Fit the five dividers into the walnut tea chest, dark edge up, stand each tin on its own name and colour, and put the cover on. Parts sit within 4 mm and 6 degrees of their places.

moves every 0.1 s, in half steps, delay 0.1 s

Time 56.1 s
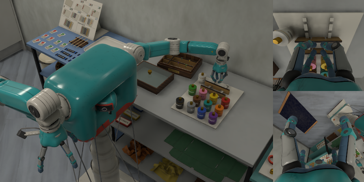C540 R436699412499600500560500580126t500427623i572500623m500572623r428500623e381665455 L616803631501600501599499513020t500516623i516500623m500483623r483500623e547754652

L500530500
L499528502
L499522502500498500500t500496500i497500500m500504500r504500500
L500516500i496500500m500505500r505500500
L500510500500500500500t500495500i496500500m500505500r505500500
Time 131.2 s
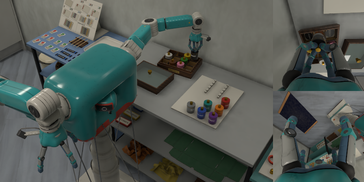C540 R436699412499600500560500580126t500427623i572500623m500572623r428500623e381665455 L589784692501600500510500400010t500511623i512500623m500488623r489500622e518736676

L520526551i479499487m499520488r516499491
L513532530502500499500i479499487m499520488r516499491
L506532516i479499487m499520488r516499491
L501526504i479499487m499520488r516498491
L500514500i479498487m499520488r516498491
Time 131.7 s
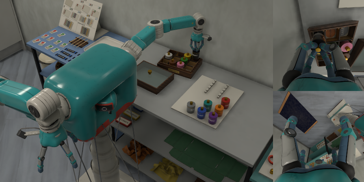C540 R436699412499600500560500580126t500427623i572500623m500572623r428500623e381665455 L592792700501600501510501400010t500511623i512500623m500488623r489500622e524738674

Li479498487m499520488r516498491
Li479498487m499520488r515498491
Li479498487m498520488r515498491
Li479498487m498520488r515498492
Li479498487m498520488r515498492
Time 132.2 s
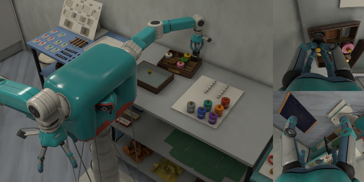C540 R436699412499600500560500580126t500427623i572500623m500572623r428500623e381665455 L592793700501600501510501400010t500511623i512500623m500488623r489500623e524738674

Li479498487m498520488r515498492
Lt500485491i479498487m498520487r515498491
Li479498487m498521487r515498491
Li479498487m498520488r515498492
L500500500i479498487m498520488r515498492
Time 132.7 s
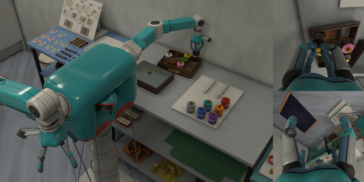C540 R436699412499600500560500580126t500427623i572500623m500572623r428500623e381665455 L592793700501600501510501400010t500511623i512500623m500488623r489500623e524738674

L500504500i479498487m498520488r515498492
L499508502i479498487m498520488r515498492
L498510501i479498487m498520488r515498492
L498510499i479498487m498520488r515498492
L500508500i479498487m498520488r515498492
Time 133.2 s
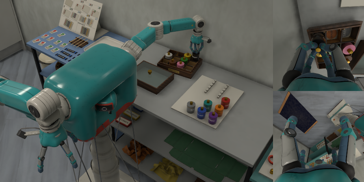C540 R436699412499600500560500580126t500427623i572500623m500572623r428500623e381665455 L592796700501600501510501400010t500511623i512500623m500488623r488500623e524739674

L500508500i479498487m498520488r515497492
L500510500i479498487m498520488r515497492
L500510500i479498487m498520488r515497492
L500510500i479498487m498520488r515497492
L500508500i479498487m498520488r515497492
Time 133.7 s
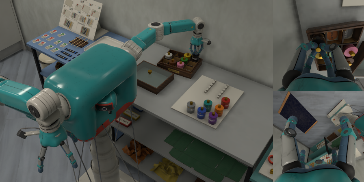C540 R436699412499600500560500580126t500427623i572500623m500572623r428500623e381665455 L592799700501600501510501400010t500511623i512500623m500488623r488500623e524741673

L500508500i479497487m497520488r515497492
L498508499i479497487m497520488r515497492
L498510499i479497487m497520488r515497492
L500510500i479497487m497520488r515497492
L500508500i479497487m497520488r515497492
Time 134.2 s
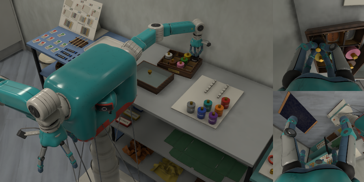C540 R436699412499600500560500580126t500427623i572500623m500572623r428500623e381665455 L592802700501600501510501400010t500511623i512500623m500488623r488500623e524742673

L500508500i479497487m497520488r515497492
L500506500i479497487m497520488r515497492
L500502500i479497487m497520488r515497492
Li479497487m497520488r515497492
Li479497487m497520488r515497492
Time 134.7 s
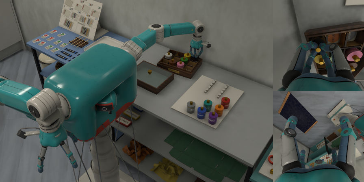C540 R436699412499600500560500580126t500427623i572500623m500572623r428500623e381665455 L592804700501600501510501400010t500511623i512500623m500488623r488500623e525743673

Li479497487m497520488r515497492
Lt500492496i488498494m498512494r509498496
Lt500499500i499500500m500501500r501500500
L498496501t500501500i501500500m500499500r499500500
L499494502t500502499i502500499m500498499r498500499
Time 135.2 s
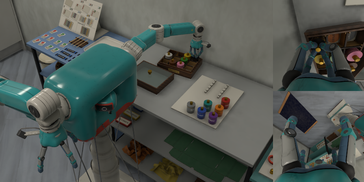C540 R436699412499600500560500580126t500427623i572500623m500572623r428500623e381665455 L592804700501600501510501400014t500513624i514500624m500486624r487500624e524743673

L499490498t500503499i503500499m500497499r497500499
L500482494t500507500i507500500m500493500r493500500
L496476484i506500500m500494500
L493474469i504500500e481496511
L488478451e476502514
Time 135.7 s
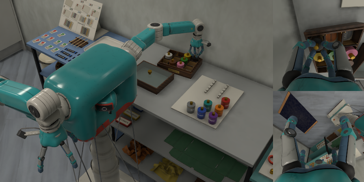C540 R436699412499600500560500580126t500427623i572500623m500572623r428500623e381665455 L592799696501600501510501400027t500520623i520500623m500480623r481500623e522742674

L485484436
L483488423499502502500
L480490408
L477494397
L476496393500502500500
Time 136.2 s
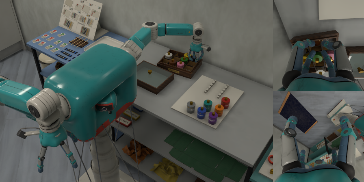C540 R436699412499600500560500580126t500427623i572500623m500572623r428500623e381665455 L587797674501600501509501400028t500520623i521500623m500479623r480500623e515742677

L477496391
L477498391e510512494
L477498391499500502500
L477498391
L477498391498502501500
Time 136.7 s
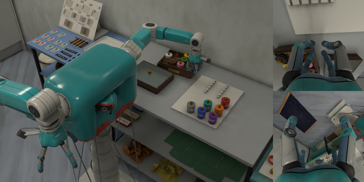C540 R436699412499600500560500580126t500427623i572500623m500572623r428500623e381665455 L581797644501600502508502400028t500520623i521500623m500479623r480500623e517743676

L477496391
L477496391
L479498391500502500500
L479498391e560494466
L478498393e565500457
